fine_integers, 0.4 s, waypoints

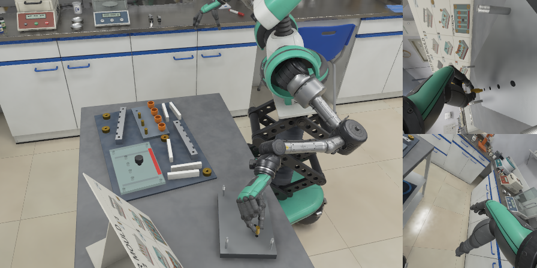R 390 -308 207, 0 0 -100, 100 0 0, 96, tips 15 -12 123, 21 106 124, 4 106 125, -13 107 122, -28 104 102. L 237 762 62, -29 70 -65, -90 -42 -6, 0, tips 15 -38 124, 18 -59 126, 7 -44 65, -9 -41 58, -20 -38 57. Base. Camera 398 1368 844, 0 -79 -61, -100 -2 3
39002,-30841,20651,22219,22207,-15,9600,1497,-1204,12306,2111,10565,12424,396,10633,12532,-1253,10668,12163,-2813,10436,10223,23731,76166,6229,-21089,12997,9188,0,1509,-3796,12374,1757,-5866,12555,656,-4406,6546,-939,-4080,5773,-1986,-3750,5658,0,0,0

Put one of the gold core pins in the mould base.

39005,-30865,20643,22218,22206,-11,9600,1492,-1200,12307,2112,10562,12425,393,10631,12533,-1256,10666,12164,-2815,10434,10224,23681,76163,5867,-21013,12935,8909,4,1710,-5616,11642,1893,-4347,11984,653,-4406,6534,-953,-4089,5715,-1937,-3796,5632,-1,-4,-1
